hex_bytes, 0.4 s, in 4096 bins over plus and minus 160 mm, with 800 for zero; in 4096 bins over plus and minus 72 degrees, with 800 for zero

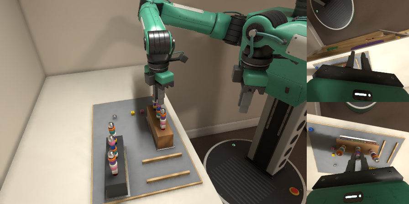R 7 424 621, 0 100 -1, 54 0 -84, 17. L 238 347 469, -1 100 0, -22 0 -98, 20. Camera 587, -2 57 82, 100 3 0

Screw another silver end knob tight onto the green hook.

8018028047FF806D49FFC800800800800800800D04
